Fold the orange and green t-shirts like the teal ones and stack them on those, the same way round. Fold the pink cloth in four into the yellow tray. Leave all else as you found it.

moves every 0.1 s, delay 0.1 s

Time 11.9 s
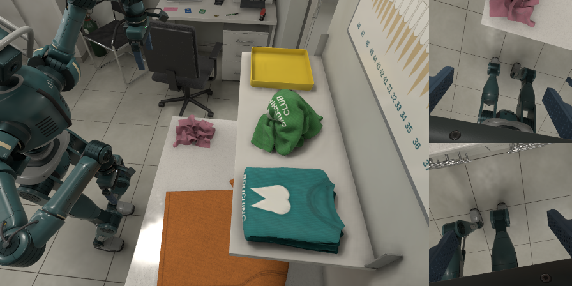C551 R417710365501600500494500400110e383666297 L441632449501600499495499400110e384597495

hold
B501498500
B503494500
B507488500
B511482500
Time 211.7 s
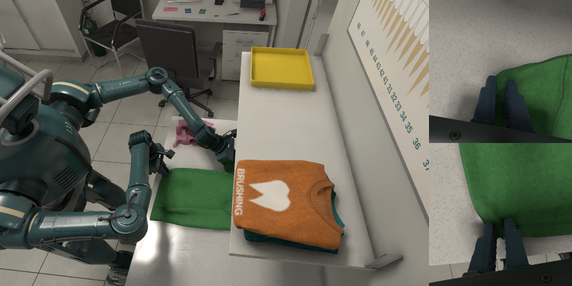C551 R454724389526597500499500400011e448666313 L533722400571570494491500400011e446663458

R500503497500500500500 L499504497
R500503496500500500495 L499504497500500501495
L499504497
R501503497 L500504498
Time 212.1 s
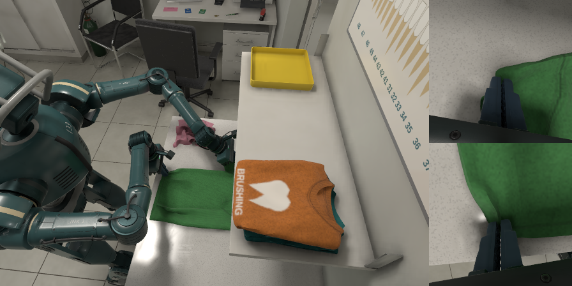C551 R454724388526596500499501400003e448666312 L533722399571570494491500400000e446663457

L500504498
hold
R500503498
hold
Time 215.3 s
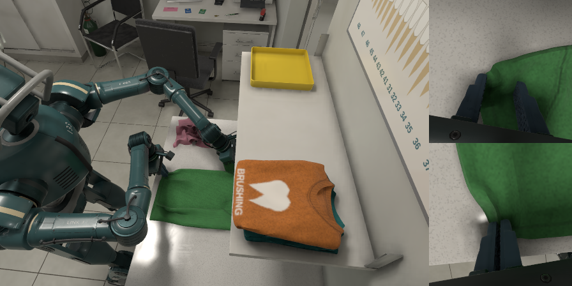C551 R454724387527596501499501400003e448666312 L532722399559581494491500400034e448660454

hold
hold
L500504499500500501495
hold
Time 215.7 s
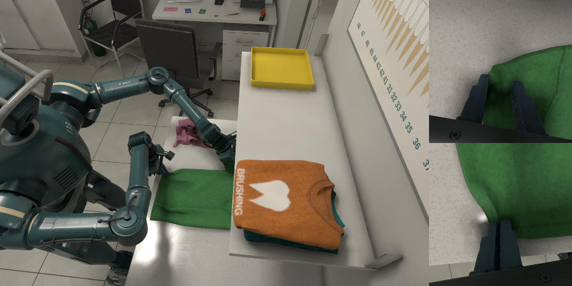C551 R454724387527596501499501400003e448666312 L532722399559580494491500400025e448660454

L499504499500500501497
hold
L500503499500500501496
hold
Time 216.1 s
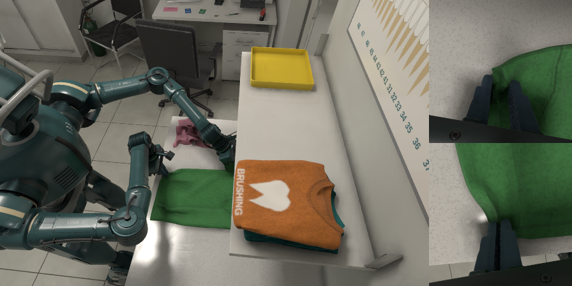C551 R454724387527596501499501400003e448666312 L532722398559581494491500400017e448660453

L500504499
hold
L500504499500500500495
hold
L499504499500500501497
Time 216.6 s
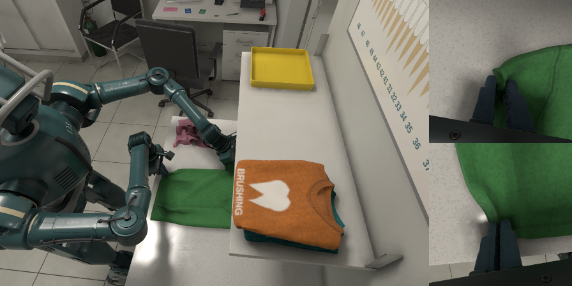C551 R454724387527596501499501400003e448666312 L532722398559580494491500400012e448660453

hold
L499504499500500501497
hold
L500504500500500501504
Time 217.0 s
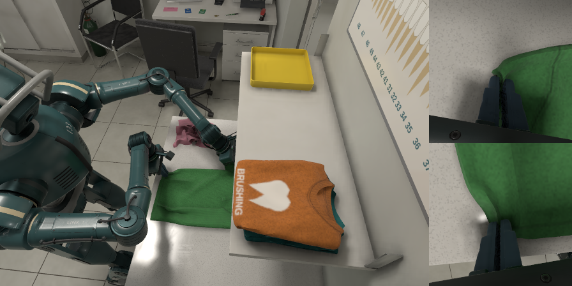C551 R454724387527596501499501400003e448666312 L532722398559581495491500400005e448660453

hold
L500504499500500501495
hold
hold
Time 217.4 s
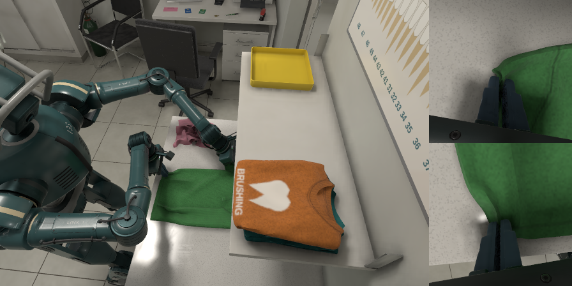C551 R454724387527596501499501400003e448666312 L532722398559581494491500400004e448660453

hold
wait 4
R501502499498500501500 L499500499500501499500
R501501499496500501500 L499496499500502497500
R500499499495500501500 L500491498499502495500
